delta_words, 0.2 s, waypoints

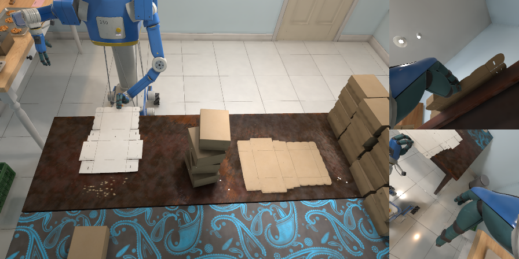R -785 962 1280, -2 93 37, 6 37 -93, 96, tips 15 -12 123, 21 106 124, 4 106 125. L -390 1171 1084, 6 -2 -100, -5 100 -2, 0, tips 16 -40 124, 20 -50 125, 5 -51 125. Base. Camera 1179, 4 78 62, 100 -5 0

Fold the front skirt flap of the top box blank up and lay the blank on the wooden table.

R right 0 tipnear 1t500500500i500500500 L right 2 up 11 near 8 tipaway 17 tipleft 1t503481492i499511496m500505498 B500500500
